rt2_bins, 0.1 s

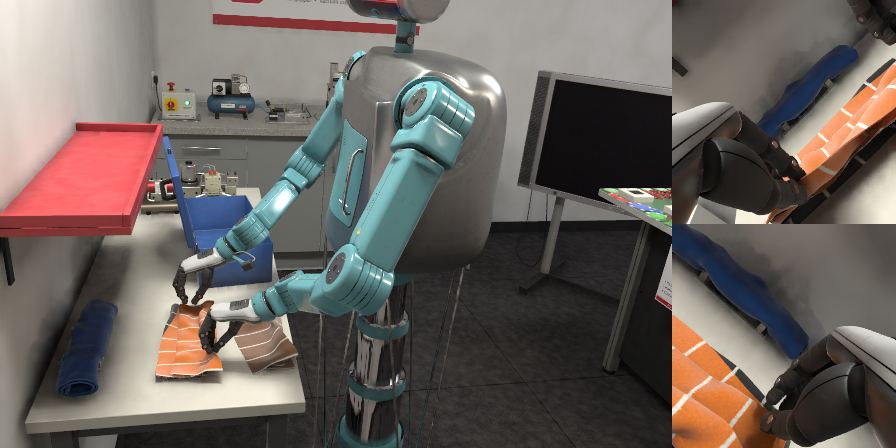R 452 -118 56, 22 0 -98, 98 -2 22, 7, tips 15 36 125, 21 57 126, 4 58 126. L 400 78 50, 37 -4 -93, -92 12 -37, 0, tips 16 -39 126, 24 -51 126, 3 -50 126. Base. Camera 405 1156 768, -21 -90 -37, -98 20 6

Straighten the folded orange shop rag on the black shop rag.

0 128 128 128 128 128 128 237 128 128 128 128 128 128 128 128 128 130 127 128 127 126 127 255 128 128 128 128 128 128 128 128 128 128 128 128
